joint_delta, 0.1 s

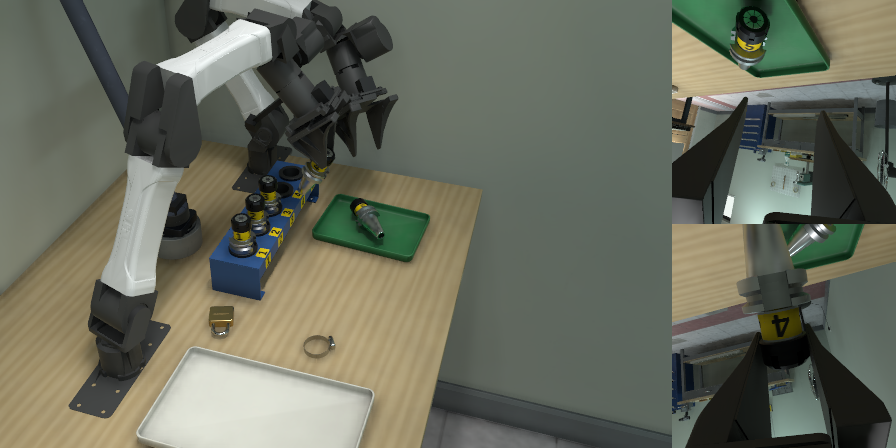R joints 72 27 59 77 127 69, 261 92 187, 65 4 -76, 2 100 7, 33. L joints -1 -32 133 45 62 -35, 298 247 128, 51 -46 -73, 67 74 1, 54. Camera 577 -950 851, -22 77 -60, 96 28 2

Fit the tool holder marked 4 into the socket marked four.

R556501510489575515489
